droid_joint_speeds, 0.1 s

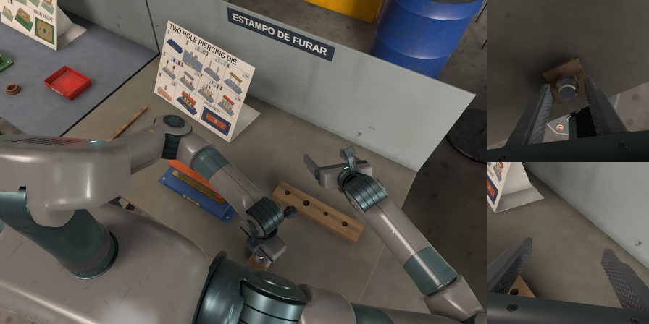R joints 27 65 -40 128 -138 45 30, 606 -268 208, 71 42 -57, 51 -86 0, 100. L joints 64 -9 -100 108 -116 92 89, 310 -173 59, 0 0 -100, -49 -87 0, 47. Torso joints 851. Base. Camera -22 -252 1051, 52 20 -83, 34 -94 -1

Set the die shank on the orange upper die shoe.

[0.00, 0.00, 0.00, 0.00, 0.00, 0.00, 0.00, 0.22, 0.00, 0.01, -0.01, -0.01, -0.01, -0.01, -0.01, 0.63, 0.000, 0.000, 0.000, 0.00]
